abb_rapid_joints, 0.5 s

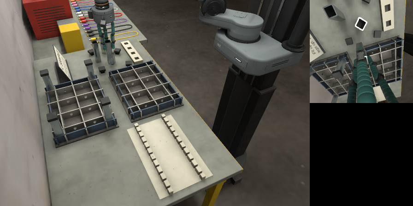R joints 55 -25 59 51 -24 82 11, 579 -378 175, 0 -1 -100, -90 -43 0, 35. Torso joints 877. Base. Camera 806 684 783, -30 -65 -70, -91 42 0
MoveAbsJ [55.2,-25.2,59.3,51.5,-23.6,81.5,11.4], vmax, fine, tool0;
g_MoveTo 35.5;
Set_torso [877.0];
Set_base [0.0,0.0,0.0];

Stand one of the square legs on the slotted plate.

MoveAbsJ [57.5,-42.7,47.8,74.0,-18.9,68.7,29.9], vmax, fine, tool0;
g_MoveTo 0.0;
